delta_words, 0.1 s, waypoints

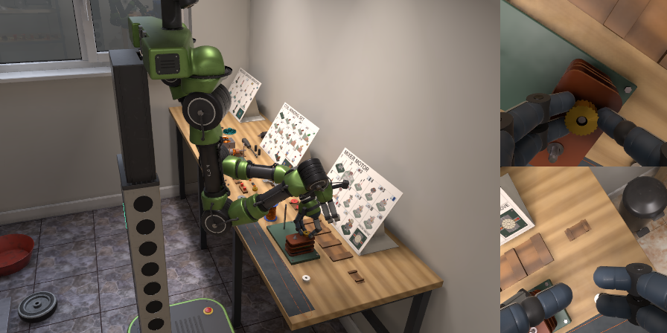R 302 789 1157, 42 91 2, -8 6 -99, 16, tips 0 -17 129, 12 16 131, -12 16 131. L 249 982 1321, 0 100 0, 74 0 -67, 17, tips 0 18 144, 12 -16 146, -12 -17 146. Base. Camera 1074, 1 47 88, 100 -3 0

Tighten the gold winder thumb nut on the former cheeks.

R right 1 tipaway 0 close 1t500501500i500500500m500500500 L near 2 cw 32 close 15t500486495i500513495m500513496 B500500500
